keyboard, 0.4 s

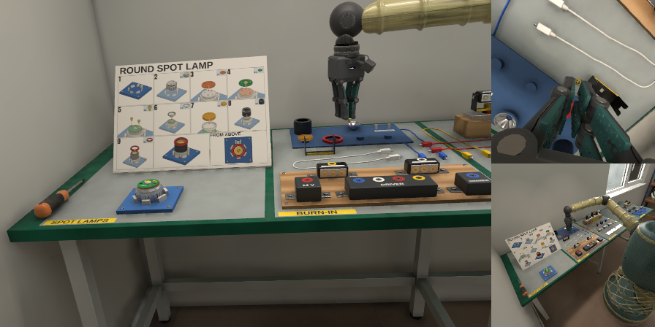R 250 257 1023, 0 100 0, -95 0 -32, 8. Base. Camera 367, -3 35 93, 100 7 0

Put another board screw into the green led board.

> a87 s69 q11 x2
